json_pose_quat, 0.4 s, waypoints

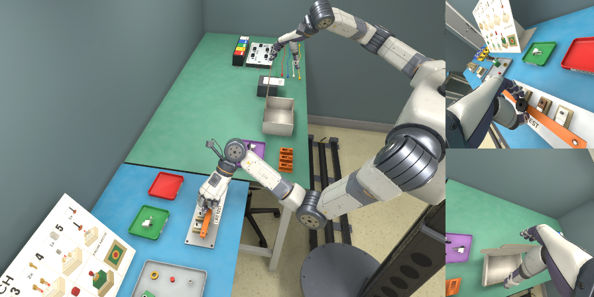R 599 -125 374, 0 0 -100, 100 0 0, 96, tips 15 -12 123, 21 106 124, 4 106 125, -13 107 122, -28 104 102. L 517 407 65, 0 0 -100, -6 -100 0, 36, tips 15 -21 124, 23 -72 126, 7 -72 125, -10 -41 65, -22 -40 58. Camera 81 846 886, 48 -56 -67, -76 -66 0
{"right": {"position": [0.599, -0.125, 0.374], "rotation": [0.000, -0.707, -0.707, 0.000], "gripper": 0.096, "thumb": [0.015, -0.012, 0.123], "index": [0.021, 0.106, 0.124], "middle": [0.004, 0.106, 0.125], "ring": [-0.013, 0.107, 0.122], "little": [-0.028, 0.104, 0.102]}, "left": {"position": [0.517, 0.407, 0.065], "rotation": [0.001, -0.999, 0.032, 0.002], "gripper": 0.036, "thumb": [0.015, -0.021, 0.124], "index": [0.023, -0.072, 0.126], "middle": [0.007, -0.072, 0.125], "ring": [-0.010, -0.041, 0.065], "little": [-0.022, -0.040, 0.058]}}

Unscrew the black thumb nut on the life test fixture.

{"right": {"position": [0.599, -0.126, 0.373]}, "left": {"position": [0.516, 0.407, 0.066], "rotation": [0.000, -0.883, 0.469, -0.001], "ring": [-0.010, -0.040, 0.066], "little": [-0.021, -0.039, 0.059]}}
